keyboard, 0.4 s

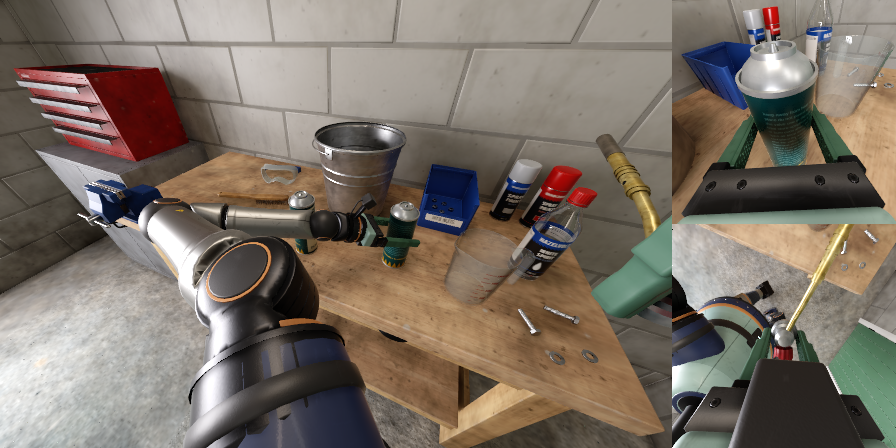R 190 114 71, 0 100 0, 99 0 -15, 36. L 182 384 432, 92 31 24, 25 1 -97, 65. Camera 1361, 0 63 77, 100 0 0

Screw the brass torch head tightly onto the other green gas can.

R> x10 L> a3 r35 s30 e7 x10
